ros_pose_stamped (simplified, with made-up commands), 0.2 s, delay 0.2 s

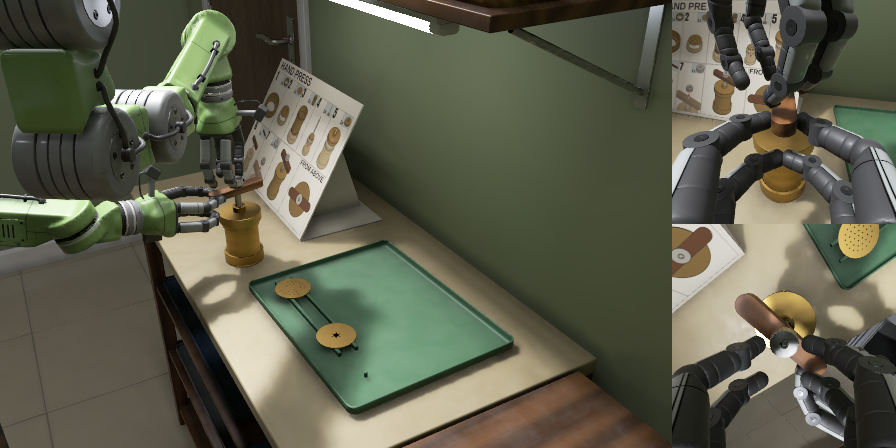R 479 55 175, 1 0 -100, -83 -55 0, 30, tips 18 -23 146, 18 23 146, -18 23 147, -18 -23 146. L 438 50 131, 96 -19 -19, -20 -98 0, 16, tips 18 16 146, 18 -16 146, -18 -6 142, -18 5 142. Base. Camera -255 -856 683, 66 58 -47, 65 -76 -3
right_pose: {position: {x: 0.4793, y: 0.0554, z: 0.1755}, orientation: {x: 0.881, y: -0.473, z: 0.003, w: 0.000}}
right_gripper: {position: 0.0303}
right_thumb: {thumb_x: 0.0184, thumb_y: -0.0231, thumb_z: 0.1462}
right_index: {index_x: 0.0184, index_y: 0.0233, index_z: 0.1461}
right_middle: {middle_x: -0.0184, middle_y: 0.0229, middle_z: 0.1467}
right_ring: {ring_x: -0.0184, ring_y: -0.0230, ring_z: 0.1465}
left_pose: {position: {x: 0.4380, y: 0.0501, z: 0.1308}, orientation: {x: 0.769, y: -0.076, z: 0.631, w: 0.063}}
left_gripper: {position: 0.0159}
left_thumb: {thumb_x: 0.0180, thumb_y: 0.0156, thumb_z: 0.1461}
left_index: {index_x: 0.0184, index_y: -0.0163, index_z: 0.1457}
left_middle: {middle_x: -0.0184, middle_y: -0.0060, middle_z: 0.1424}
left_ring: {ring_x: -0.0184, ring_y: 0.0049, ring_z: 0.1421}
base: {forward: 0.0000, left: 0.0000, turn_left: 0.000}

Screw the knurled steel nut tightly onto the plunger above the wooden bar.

right_pose: {position: {x: 0.4721, y: 0.0448, z: 0.1754}, orientation: {x: 0.993, y: -0.117, z: 0.003, w: 0.000}}
right_gripper: {position: 0.0305}
right_thumb: {thumb_x: 0.0184, thumb_y: -0.0234, thumb_z: 0.1462}
right_index: {index_x: 0.0184, index_y: 0.0238, index_z: 0.1461}
right_middle: {middle_x: -0.0184, middle_y: 0.0226, middle_z: 0.1465}
right_ring: {ring_x: -0.0184, ring_y: -0.0228, ring_z: 0.1462}
left_pose: {position: {x: 0.4381, y: 0.0501, z: 0.1308}, orientation: {x: 0.769, y: -0.076, z: 0.631, w: 0.062}}
left_gripper: {position: 0.0007}
left_thumb: {thumb_x: 0.0181, thumb_y: -0.0023, thumb_z: 0.1381}
left_index: {index_x: 0.0194, index_y: 0.0087, index_z: 0.1338}
left_middle: {middle_x: -0.0184, middle_y: 0.0071, middle_z: 0.1354}
left_ring: {ring_x: -0.0184, ring_y: -0.0082, ring_z: 0.1351}
base: {forward: 0.0001, left: -0.0001, turn_left: 0.000}
